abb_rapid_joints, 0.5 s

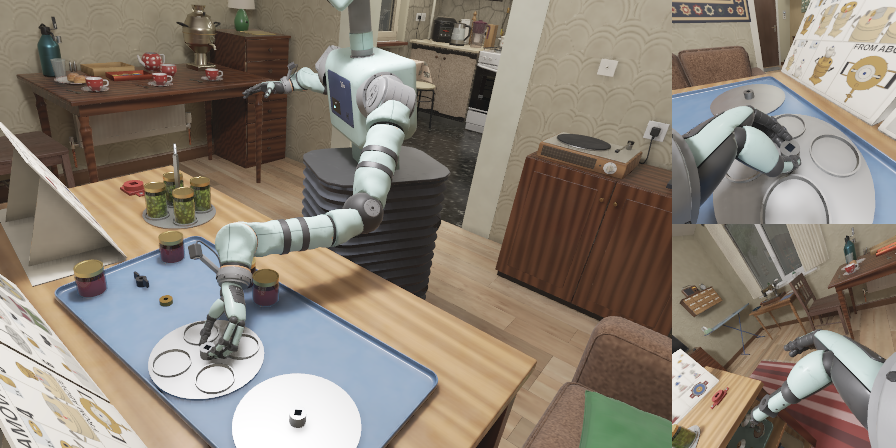R joints -48 28 53 138 109 -39 59, 274 -445 223, 72 63 -29, 63 -77 -11, 81, tips 13 -10 103, 18 89 104, 3 90 105. L joints 31 42 1 67 14 -85 153, 569 621 27, 61 27 -74, 40 -92 0, 21, tips 12 -23 104, 17 -57 105, 3 -57 105. Torso joints 193. Base. Camera 617 1276 607, -34 -82 -45, -94 34 8
T_ROB_R: MoveAbsJ [-48.5,28.1,52.6,138.4,108.6,-38.8,58.9], vmax, fine, tool0;
T_ROB_R: g_MoveTo 80.6;
T_ROB_R: Set_thumb [12.6,-10.3,103.3];
T_ROB_R: Set_index [17.8,89.0,104.3];
T_ROB_R: Set_middle [3.4,89.6,105.3];
T_ROB_L: MoveAbsJ [31.3,42.4,1.3,66.9,14.2,-85.1,153.4], vmax, fine, tool0;
T_ROB_L: g_MoveTo 20.6;
T_ROB_L: Set_thumb [12.1,-23.4,103.9];
T_ROB_L: Set_index [17.4,-56.6,105.0];
T_ROB_L: Set_middle [3.4,-56.7,104.5];
Set_torso [193.2];
Set_base [0.0,0.0,0.0];

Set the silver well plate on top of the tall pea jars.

T_ROB_R: MoveAbsJ [-48.5,28.1,52.7,138.4,108.9,-38.9,58.8], vmax, fine, tool0;
T_ROB_L: MoveAbsJ [29.6,43.4,4.9,81.4,22.0,-97.4,150.4], vmax, fine, tool0;
T_ROB_L: g_MoveTo 5.0;
T_ROB_L: Set_thumb [14.8,-38.0,100.1];
T_ROB_L: Set_index [17.4,-46.2,102.4];
T_ROB_L: Set_middle [3.4,-52.2,103.5];
Set_base [0.0,-0.2,0.0];
